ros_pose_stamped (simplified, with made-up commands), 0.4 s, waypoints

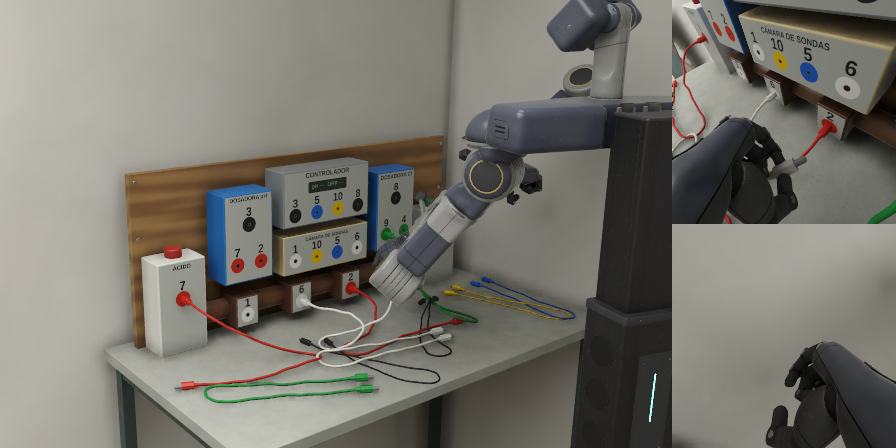R 496 -147 298, 33 -44 -84, 14 -85 50, 13, tips 17 27 106, 17 67 107, 6 43 74, -10 40 66, -21 39 59. L 509 216 122, 40 -15 -91, -17 -98 8, 1, tips 18 -37 105, 18 -60 107, 6 -45 63, -10 -43 56, -22 -42 50. Base. Camera -1238 1054 769, 90 -35 -26, -36 -93 1
right_pose: {position: {x: 0.4962, y: -0.1467, z: 0.2983}, orientation: {x: 0.952, y: 0.109, z: 0.144, w: 0.248}}
right_gripper: {position: 0.0127}
right_thumb: {thumb_x: 0.0173, thumb_y: 0.0275, thumb_z: 0.1065}
right_index: {index_x: 0.0173, index_y: 0.0669, index_z: 0.1074}
right_middle: {middle_x: 0.0059, middle_y: 0.0434, middle_z: 0.0744}
right_ring: {ring_x: -0.0099, ring_y: 0.0403, ring_z: 0.0665}
right_little: {little_x: -0.0214, little_y: 0.0392, little_z: 0.0593}
left_pose: {position: {x: 0.5094, y: 0.2158, z: 0.1216}, orientation: {x: 0.973, y: -0.073, z: 0.209, w: 0.059}}
left_gripper: {position: 0.0008}
left_thumb: {thumb_x: 0.0176, thumb_y: -0.0367, thumb_z: 0.1048}
left_index: {index_x: 0.0183, index_y: -0.0602, index_z: 0.1074}
left_middle: {middle_x: 0.0065, middle_y: -0.0448, middle_z: 0.0625}
left_ring: {ring_x: -0.0098, ring_y: -0.0431, ring_z: 0.0556}
left_little: {little_x: -0.0219, little_y: -0.0425, little_z: 0.0504}
base: {forward: 0.0000, left: 0.0000, turn_left: 0.000}

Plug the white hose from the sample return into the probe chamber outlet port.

right_pose: {position: {x: 0.4968, y: -0.1467, z: 0.2979}, orientation: {x: 0.952, y: 0.108, z: 0.144, w: 0.246}}
right_gripper: {position: 0.0132}
right_thumb: {thumb_x: 0.0176, thumb_y: 0.0264, thumb_z: 0.1060}
right_index: {index_x: 0.0173, index_y: 0.0666, index_z: 0.1073}
right_middle: {middle_x: 0.0059, middle_y: 0.0436, middle_z: 0.0753}
right_ring: {ring_x: -0.0100, ring_y: 0.0402, ring_z: 0.0658}
right_little: {little_x: -0.0211, little_y: 0.0392, little_z: 0.0594}
left_pose: {position: {x: 0.4838, y: 0.2065, z: 0.0864}, orientation: {x: 0.944, y: -0.196, z: 0.259, w: 0.055}}
left_gripper: {position: 0.0000}
left_thumb: {thumb_x: 0.0226, thumb_y: -0.0637, thumb_z: 0.0848}
left_index: {index_x: 0.0243, index_y: -0.0342, index_z: 0.0874}
left_middle: {middle_x: 0.0065, middle_y: -0.0447, middle_z: 0.0626}
left_ring: {ring_x: -0.0099, ring_y: -0.0430, ring_z: 0.0555}
left_little: {little_x: -0.0223, little_y: -0.0420, little_z: 0.0497}
base: {forward: 0.0005, left: 0.0001, turn_left: 0.000}
